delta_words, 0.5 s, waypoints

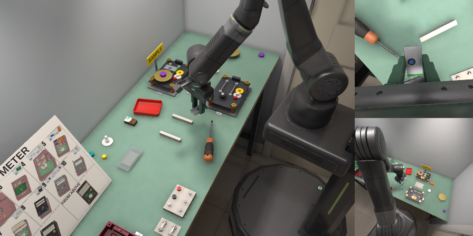R 37 851 840, 0 100 -1, -63 0 78, 29. Base. Camera 947, -4 73 68, 100 5 0

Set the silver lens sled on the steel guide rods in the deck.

R right 81 away 102 cw 50 close 6 B500500500
